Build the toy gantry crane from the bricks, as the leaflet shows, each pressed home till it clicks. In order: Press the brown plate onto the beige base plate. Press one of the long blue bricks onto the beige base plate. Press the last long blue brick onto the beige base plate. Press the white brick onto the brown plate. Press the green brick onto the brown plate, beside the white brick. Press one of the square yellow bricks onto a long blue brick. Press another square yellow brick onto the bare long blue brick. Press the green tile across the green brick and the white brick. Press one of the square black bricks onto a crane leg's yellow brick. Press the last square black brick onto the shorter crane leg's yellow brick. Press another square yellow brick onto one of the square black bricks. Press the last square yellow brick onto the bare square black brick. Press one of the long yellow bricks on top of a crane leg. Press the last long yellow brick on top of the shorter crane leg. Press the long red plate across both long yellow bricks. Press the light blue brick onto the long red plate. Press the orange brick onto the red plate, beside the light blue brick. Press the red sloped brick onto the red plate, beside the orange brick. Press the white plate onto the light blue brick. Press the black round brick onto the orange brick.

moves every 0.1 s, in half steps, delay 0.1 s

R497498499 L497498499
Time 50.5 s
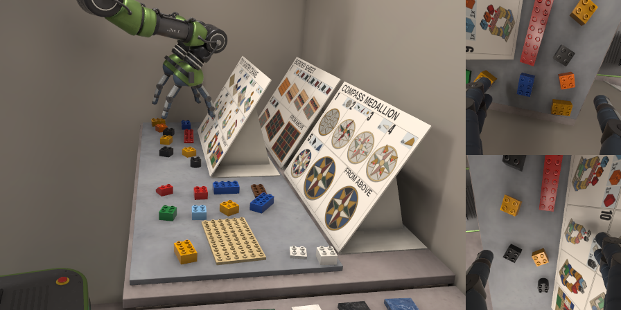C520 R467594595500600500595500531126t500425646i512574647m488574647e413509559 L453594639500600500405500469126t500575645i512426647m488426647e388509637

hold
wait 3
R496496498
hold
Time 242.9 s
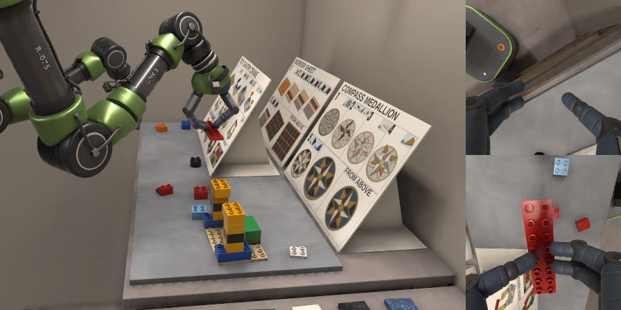C520 R489581508499600500403499474014t500484629i512516631m488515630e429572445 L427603576500600500549500587047t500532645i512468646m488468646e353577513

B484448463
B487455469
R496498505499500498500 B490464475
B493475483
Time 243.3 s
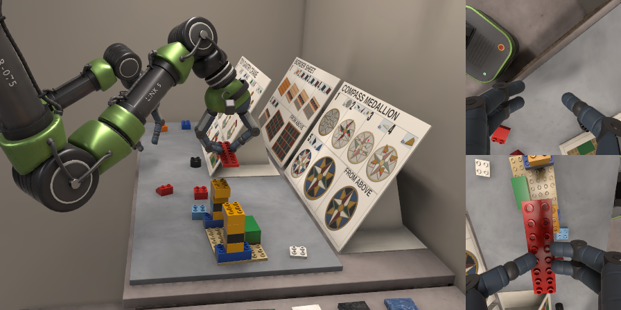C520 R498581467499600500401499486014t500484629i512516631m488515630e431572410 L445602542500600500559500581047t500532645i512468646m488468646e364577488

B496487491
hold
hold
hold
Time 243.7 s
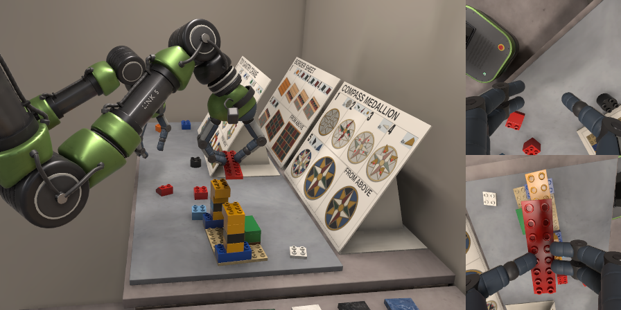C520 R499581459500600500401500488014t500484629i512516631m488515630e431572406 L448602535500600500561500580047t500532645i512468646m488468646e366577484

hold
hold
hold
hold
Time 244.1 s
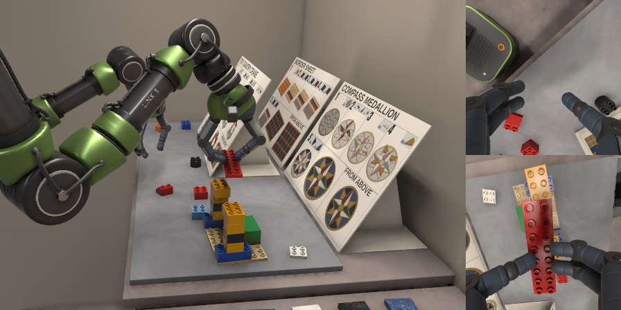C520 R499581460500600500401500488014t500484629i512516631m488515630e431572406 L448603536500600499561500580047t500532645i512468646m488468646e365577484

hold
hold
R495504489500496500500
R492512476500494500500
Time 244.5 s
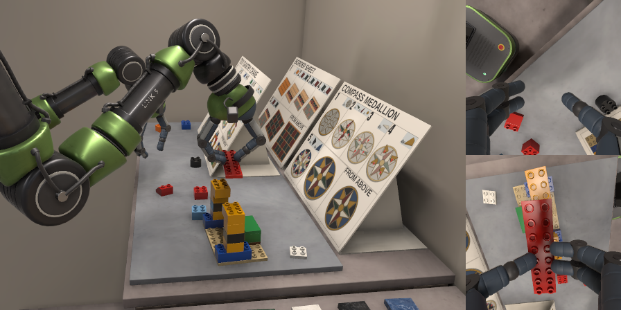C520 R499581460500600500401500488014t500484629i512516631m488515630e431572406 L448603536500600499561500580047t500532645i512468646m488468646e365577484

R489528464500488500500
R487540461499486498500
R490542469499484498500
R493536478499488498500
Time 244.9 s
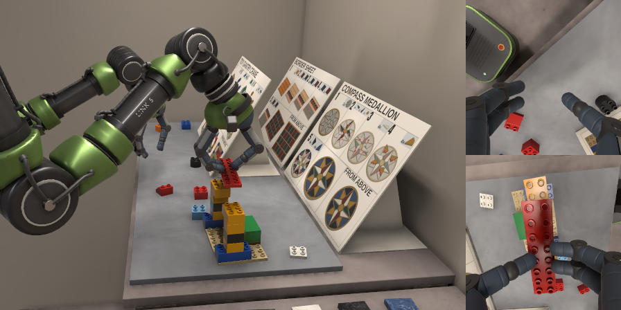C520 R498585455500600499402500482014t500484629i512516631m488515630e427574401 L448603536500600500561500580047t500532645i512468646m488468646e365577484

R495524489500492500500
R497512495
hold
hold
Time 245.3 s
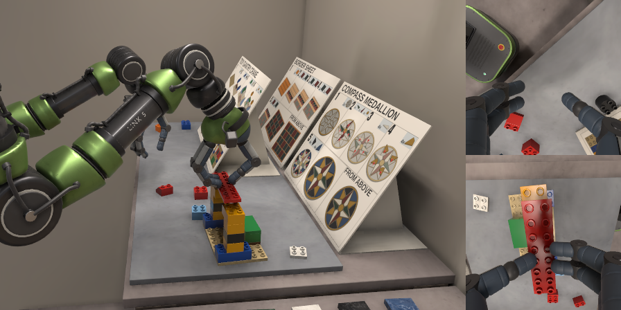C520 R497590453500600499403500476014t500484629i512516631m488515630e424575397 L448603536500600500561500580047t500532645i512468646m488468646e365577484

hold
R502506499500498500500t500507497i500494497m500495498
R503514498
R503516498
R499514498500498500500i500493496
